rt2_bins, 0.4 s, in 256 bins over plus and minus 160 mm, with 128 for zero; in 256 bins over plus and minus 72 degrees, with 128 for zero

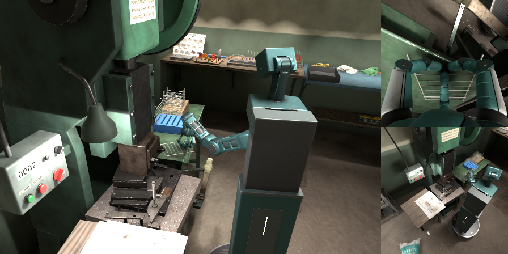R 513 387 804, -4 8 -100, -99 11 4, 16, tips 0 -16 136, 14 8 137, -14 8 136. Base. Camera -987 257 1754, 88 6 -47, 8 -100 3

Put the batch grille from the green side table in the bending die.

0 114 158 135 124 126 128 227 128 128 128 128 128 128 128 128 128 128 128 128
